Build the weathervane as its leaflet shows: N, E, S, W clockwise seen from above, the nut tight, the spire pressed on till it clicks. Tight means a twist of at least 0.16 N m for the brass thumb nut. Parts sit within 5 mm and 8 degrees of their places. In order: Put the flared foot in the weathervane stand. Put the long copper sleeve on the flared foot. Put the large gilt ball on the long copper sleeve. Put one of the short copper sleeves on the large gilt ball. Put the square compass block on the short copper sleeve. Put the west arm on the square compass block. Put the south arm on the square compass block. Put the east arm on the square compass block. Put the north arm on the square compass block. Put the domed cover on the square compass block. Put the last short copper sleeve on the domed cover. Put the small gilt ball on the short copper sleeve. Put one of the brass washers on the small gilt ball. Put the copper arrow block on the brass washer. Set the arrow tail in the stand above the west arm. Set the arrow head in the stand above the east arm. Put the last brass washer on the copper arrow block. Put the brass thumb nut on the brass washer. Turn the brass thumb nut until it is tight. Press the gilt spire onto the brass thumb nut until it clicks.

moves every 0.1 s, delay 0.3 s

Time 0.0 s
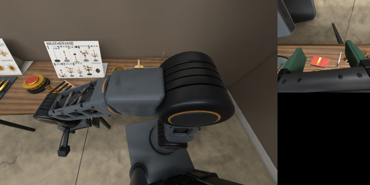C558 R439617277500600499402500478094e518536272

hold
R503500503499502500500
R509500509497505499500
R518499518494511499500
R527499526491518499500
R537500533490523498500
R544500538489528499500
R546499539489530500500
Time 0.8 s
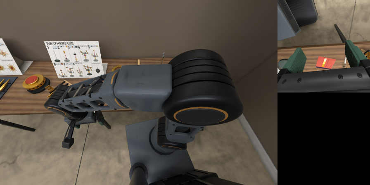C558 R446617285500600490400500495094e523535273

R547500538491531500500
R548501537493531501500
R548500536495530501500
R548500535497531501500
R548501533499531501500
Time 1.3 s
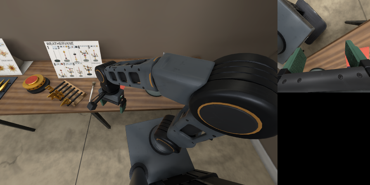C558 R471617306488596474413503549094e536534268

R548501532500531502500
R549500531501531502500
R550500530503531502500
R551499530504532502500
R553498529505532503500
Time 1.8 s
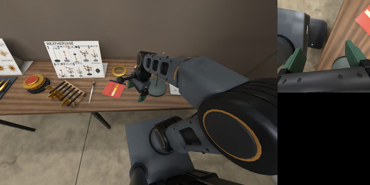C558 R498617325470594483456502590094e536535259

R555498528506533504500
R558497526507533505500
R559495525508533506500
R561494523509533507500
R562494520510532507500
